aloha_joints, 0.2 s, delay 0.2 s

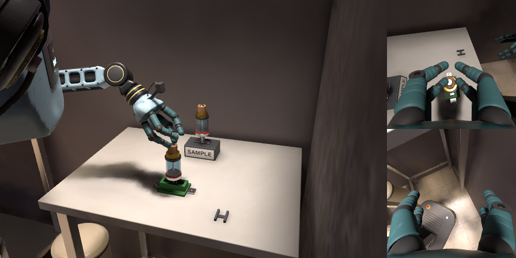R joints -41 14 -2 104 47 -33 45, 279 -193 818, 50 38 -78, 46 -88 -14, 112, tips 19 -66 131, 19 66 131, -19 66 131, -19 -66 131. L joints -33 38 3 132 60 -53 53, 368 177 1031, 47 -57 -67, -78 -63 0, 10, tips 18 13 131, 19 -13 131, -19 -14 132, -19 15 133. Torso joints 889. Base. Camera 139 -546 1401, 34 84 -42, 93 -38 -2
[-0.576, 0.658, 0.060, 2.310, 1.039, -0.920, 0.925, 0.09, 0.018, 0.013, 0.131, 0.019, -0.013, 0.131, -0.019, -0.014, 0.132, -0.019, 0.015, 0.133, -0.714, 0.240, -0.042, 1.807, 0.819, -0.576, 0.783, 1.00, 0.019, -0.066, 0.131, 0.019, 0.066, 0.131, -0.019, 0.066, 0.131, -0.019, -0.066, 0.131, 0.889, 0.000, 0.000, 0.000]

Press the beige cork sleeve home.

[-0.575, 0.659, 0.063, 2.317, 1.041, -0.926, 0.931, 0.18, 0.018, 0.018, 0.131, 0.019, -0.018, 0.131, -0.019, -0.020, 0.132, -0.019, 0.020, 0.132, -0.715, 0.239, -0.042, 1.807, 0.818, -0.576, 0.784, 1.00, 0.019, -0.066, 0.131, 0.019, 0.066, 0.131, -0.019, 0.066, 0.131, -0.019, -0.066, 0.131, 0.889, 0.000, 0.000, 0.000]
